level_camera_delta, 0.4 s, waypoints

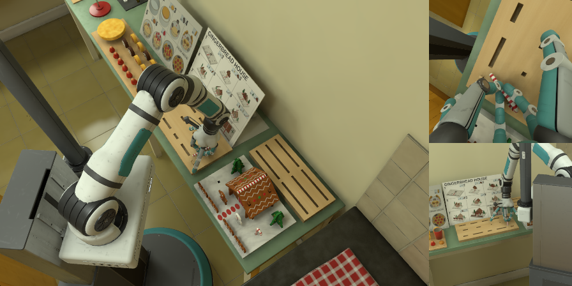R -136 1324 740, -34 94 -7, 94 34 8, 6, tips 0 -5 144, 100 -32 139, 9 8 145, -11 12 146, -99 -32 139. Base. Camera 1370, -5 86 50, 100 6 0

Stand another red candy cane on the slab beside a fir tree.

R494494499500500500494t500503498i494502504m495497497r506495496l507502504 B500500500
